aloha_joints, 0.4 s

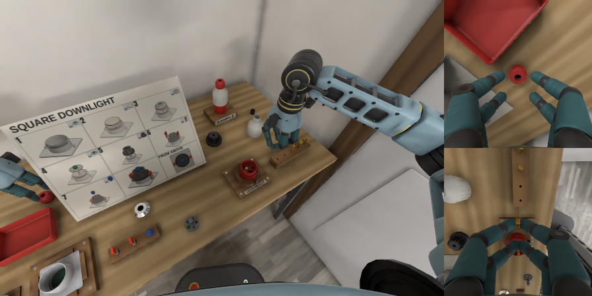R joints 72 51 -68 109 -98 101 30, 453 -201 901, 0 0 -100, -91 -42 0, 2, tips 19 -9 131, 19 9 131, -19 6 130, -19 -5 130. L joints 68 88 -80 92 -91 78 75, 406 517 825, 0 0 -100, 33 94 0, 35, tips 18 26 131, 19 -26 131, -19 -26 131, -19 26 131. Torso joints 631. Base. Head -6 53. Camera 127 -7 1324, 60 -6 -80, -10 -99 0
[1.183, 1.538, -1.394, 1.609, -1.594, 1.360, 1.308, 0.32, 0.018, 0.026, 0.131, 0.019, -0.026, 0.131, -0.019, -0.026, 0.131, -0.019, 0.026, 0.131, 1.258, 0.886, -1.194, 1.901, -1.718, 1.755, 0.527, 0.02, 0.019, -0.009, 0.131, 0.019, 0.009, 0.131, -0.019, 0.006, 0.130, -0.019, -0.005, 0.130, 0.631, 0.000, 0.000, 0.000, -0.100, 0.919]

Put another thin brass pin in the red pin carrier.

[1.183, 1.539, -1.394, 1.610, -1.594, 1.359, 1.309, 0.32, 0.018, 0.026, 0.131, 0.019, -0.025, 0.131, -0.019, -0.026, 0.131, -0.019, 0.026, 0.131, 1.273, 0.620, -1.243, 1.936, -1.743, 1.795, 0.819, 0.00, 0.019, 0.000, 0.127, 0.019, -0.005, 0.124, -0.019, -0.005, 0.124, -0.019, 0.007, 0.124, 0.631, 0.000, 0.000, 0.000, -0.100, 0.920]
